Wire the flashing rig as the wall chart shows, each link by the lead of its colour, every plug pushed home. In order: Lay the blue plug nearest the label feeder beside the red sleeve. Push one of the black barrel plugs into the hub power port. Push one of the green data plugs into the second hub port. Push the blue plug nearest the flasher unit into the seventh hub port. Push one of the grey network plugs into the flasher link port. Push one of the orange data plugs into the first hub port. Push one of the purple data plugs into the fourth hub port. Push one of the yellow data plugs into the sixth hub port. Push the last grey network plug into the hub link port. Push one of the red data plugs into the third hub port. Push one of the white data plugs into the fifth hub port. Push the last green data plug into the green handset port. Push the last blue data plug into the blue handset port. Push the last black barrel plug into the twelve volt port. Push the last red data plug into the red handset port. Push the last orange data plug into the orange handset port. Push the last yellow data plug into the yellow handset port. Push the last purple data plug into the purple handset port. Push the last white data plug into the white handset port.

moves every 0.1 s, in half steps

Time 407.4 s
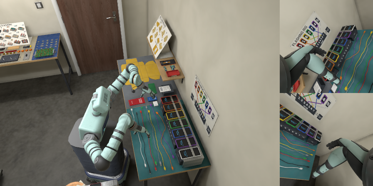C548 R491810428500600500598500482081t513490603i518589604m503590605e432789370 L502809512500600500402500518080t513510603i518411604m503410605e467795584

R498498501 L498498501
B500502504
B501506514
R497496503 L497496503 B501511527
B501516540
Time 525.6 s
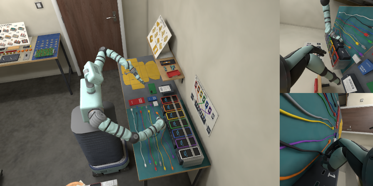C548 R537904519554575539440502580004t514528590i515551592m506537563e473848444 L490842592559581508464517592080t513510603i518411604m503410605e398797650

R490506484504474501500t500497500i499503500
R492512488503480501500i500502500
R495518491501490502500i500501500
R496520495
R497514497
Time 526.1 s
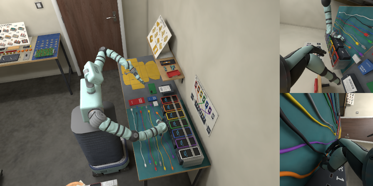C548 R536909517548574547430500572007t514526590i515554592m506537563e473851449 L491842592559581508464517592080t513510603i518411604m503410605e398797650

R497508499
hold
R499498498
Rt500502501i500497500
Rt500505501i500495500
Ri500495500
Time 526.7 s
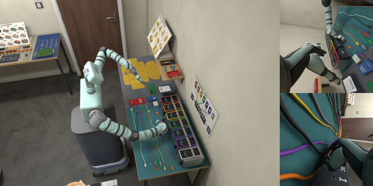C548 R536910517548574547430500572004t514527591i515551592m506537563e473851450 L490842592559581508464517592080t513510603i518411604m503410605e398797650

Ri501495500
Rt501502500i501495500
Rt501503499i501495499
Rt500503499i500494499
Rt500504500i501494499
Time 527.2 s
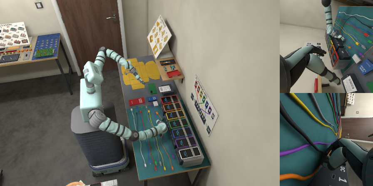C548 R536910517548575546430500572000t515531591i516546592m506537563e473851450 L490842592559581508464518592080t513510603i518411604m503410605e398797650

Rt500504500
Rt500500499i500499499
Rt500503497i501495497m500500499
Rt500507496i501492495m500500497
Rt501509495i502491494
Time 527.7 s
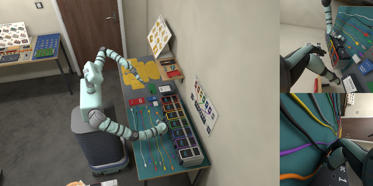C548 R536910517548575546430500572000t515532590i516544592m506537562e473851450 L490842592559581508464517592080t513510603i518411604m503410605e398797650

Ri502491495m500500497
Rm500500497
hold
Rm500500497
hold
R496492495500502500500m500500497
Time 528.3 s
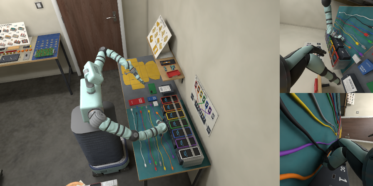C548 R536910517548575546430500572000t515532590i516544592m506537556e473851450 L490842592559581508464517592080t513510603i518411604m503410605e398797650

R494486489500504500500
R491482486502506499500t500506498i501494497m500500498
R488482483502506499500t500504499i501495498m500501498e495494463
R484488478500510500500m500501499
R482492474500512500500
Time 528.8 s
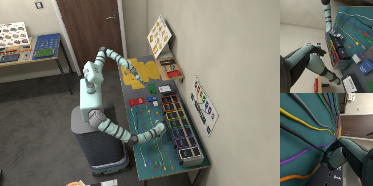C548 R534907513551574543435500576000t515532591i516544592m506538553e471850440 L490842592559581508464517592080t513510603i518411604m503410605e398797650

R482494474502514499500m500500501
R481498475502514499500
R484502480500510500500
R488506485
R492508490500502500500
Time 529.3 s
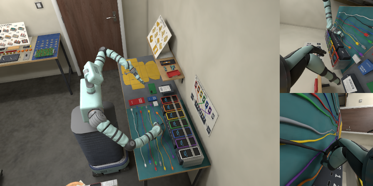C548 R530908507555574538444500583000t515532591i516544592m506538554e466851430 L490842592559581508464517592080t513510603i518411604m503410605e398797650

R496506495t500504498
Rt500501498i500499498m500499502
R497500499t499496499i499506499m499499506
Rt500492501i499510500m499499507
Rt500492501i499511500
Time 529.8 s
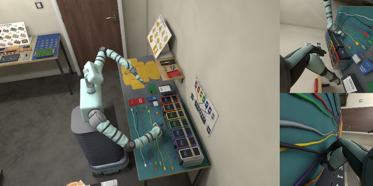C548 R530909506556574537444500583002t514528590i515549591m505536559e466852430 L491842592559581508464517592080t513510603i518411604m503410605e398797650

Ri499506500
Rm500500502
hold
R498494501
R501488504500496500500
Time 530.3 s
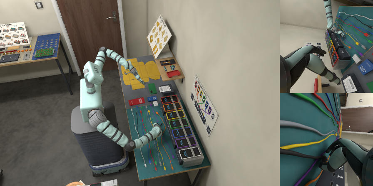C548 R530909507556574537444500583010t515523591i514555592m505536563e466852430 L491842592559581508464517592080t513510603i518411604m503410605e398797650

R503482509500494500500
R508478516500490500500
R510476522500486500500
R511482524500488500500
R509488520500490500500
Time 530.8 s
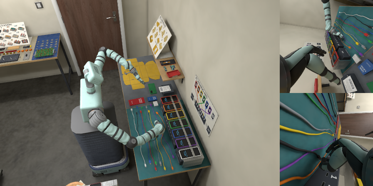C548 R532905512551574543436500577010t515523591i514555592m505536563e470850436 L491842592559581508464517592080t513510603i518411604m503410605e398797650

hold
hold
R497496499
hold
R499498498
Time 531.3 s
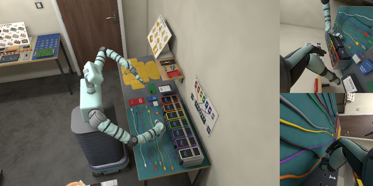C548 R533904513550574544434500575010t515523591i514555592m505536563e471849438 L490842592559581508464517592080t513510603i518411604m503410605e398797650

R505502496496500506500
R509508495490498512500
R507516495491498510500
R505522496494500506500
R501520497
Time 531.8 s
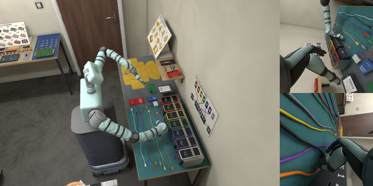C548 R535909512544581540434500575010t515523591i514555592m505536563e473848444 L491842592558581508464517592080t513510603i518411604m503410605e398797650

R497512497t500503500i500497500
R497504497501500502500t500505500i501495500
R499498498504500505500
Ri501495500
R498496501503500501500i500495500
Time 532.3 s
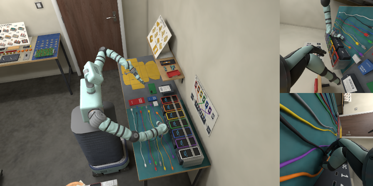C548 R535910512542581541433497575003t514527591i515550592m505536563e473849447 L490842592559581508464517592080t513510603i518411604m503410605e398797650

Rt500502500i500495500
R497496499t500498499i500499499
Rt501501498i501497497m500500498
Rt501504497i501495496m500500497
Rt500503499i500498499
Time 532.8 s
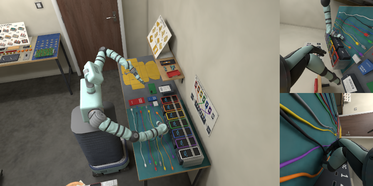C548 R535910512542581541434496575001t515528589i516547591m505536560e473849447 L490842592559581508464517592080t513510603i518411604m503410605e398797650

Ri500498500m500500497
R497494499m500500497
R497492499t500503499i500497499
R497490499m500500497
R497484499500502500500i501496498
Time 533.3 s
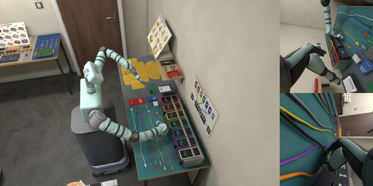C548 R535909512542581541434496575001t515528590i515547592m505536556e473849446 L490842592559581508464517592080t513510603i518411604m503410605e398797650

R496478501500506500500m500501498
R494478506499512498500e500488477
R491478512497518499500
R490478514497526499500
R489482517499530498500
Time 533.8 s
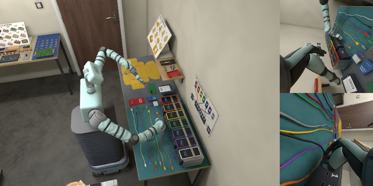C548 R534904515549581531448499585001t515528590i516547591m505537555e473846439 L490842592559581508464517592080t513510603i518411604m503410605e398797650

R488484519499532498500
R488484521499532498500
R494484519499528498500t500503499
R500488517499522498500t500504499i500495498m500500499
R506494517501518497500t501505499
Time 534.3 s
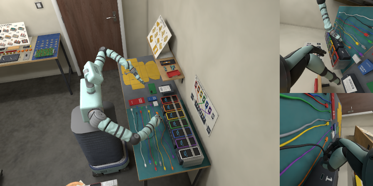C548 R533901520557580517472500596001t514528590i515547592m505537554e476839436 L490842592559581508464517592080t513510603i518411604m503410605e398797650

R512496515501514497500t501503499i501497498e514488521
R514496514501510497500
R510496511501508497500t500503499
R506496506501506497500m500500501
R503498503499504498500
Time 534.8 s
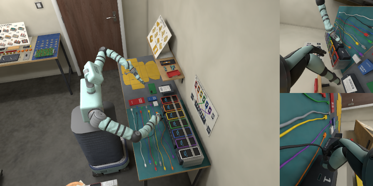C548 R537901523560579512480500598001t515528590i516547592m505537554e478837440 L491842592559581508464517592080t513510603i518411604m503410605e398797650

hold
hold
R497496499
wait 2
R500500500499506504500
R500502500496512508500
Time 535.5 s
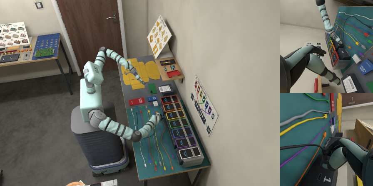C548 R537901523559580511483500598001t515528590i516547592m505537555e478838441 L490842592559581508464517592080t513510603i518411604m503410605e398797650

R502500499
R504496499
R502496499500498500500
R503496501498496501500
R504496501496492499500
